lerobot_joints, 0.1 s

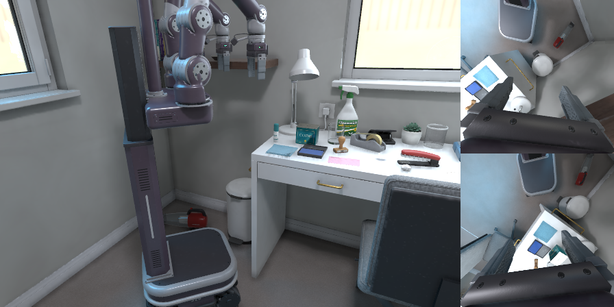R joints -24 9 -4 122 0 54 24, 344 -63 1112, 0 0 -100, 0 100 0, 94. L joints 21 -3 2 128 0 53 -21, 303 282 1115, 0 0 -100, 0 100 0, 94. Torso joints 733. Camera -105 -1194 1252, 26 89 -37, 96 -29 -3
{"right_j1.pos": -23.9, "right_j2.pos": 9.0, "right_j3.pos": -4.5, "right_j4.pos": 121.9, "right_j5.pos": 0.0, "right_j6.pos": 53.6, "right_j7.pos": 23.8, "right_grip.pos": 100, "left_j1.pos": 20.9, "left_j2.pos": -3.3, "left_j3.pos": 2.0, "left_j4.pos": 128.2, "left_j5.pos": 0.0, "left_j6.pos": 53.1, "left_j7.pos": -20.9, "left_grip.pos": 100, "t1.pos": 732.9}

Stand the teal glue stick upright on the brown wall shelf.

{"right_j1.pos": -23.8, "right_j2.pos": 8.8, "right_j3.pos": -4.8, "right_j4.pos": 121.7, "right_j5.pos": 0.0, "right_j6.pos": 54.3, "right_j7.pos": 23.7, "right_grip.pos": 100, "left_j1.pos": 21.0, "left_j2.pos": -3.4, "left_j3.pos": 1.6, "left_j4.pos": 127.9, "left_j5.pos": 0.0, "left_j6.pos": 54.0, "left_j7.pos": -21.0, "left_grip.pos": 100, "t1.pos": 707.0}
